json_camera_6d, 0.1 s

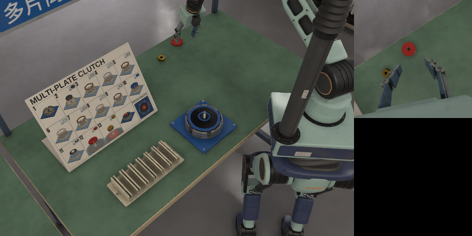R 39 -372 1654, -16 43 89, 88 -34 32, 76. Base. Camera 1130, 0 -63 -78
{"arm": {"position": [0.039, -0.372, 1.654], "rotation": [-0.447, -0.832, 0.329, 0.881, -0.345, 0.324], "gripper": 0.076}, "base": [0.000, 0.000, 0.000]}

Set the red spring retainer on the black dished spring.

{"arm": {"position": [0.013, -0.394, 1.691], "rotation": [-0.555, -0.798, 0.235, 0.806, -0.446, 0.389], "gripper": 0.076}, "base": [0.000, 0.000, 0.000]}
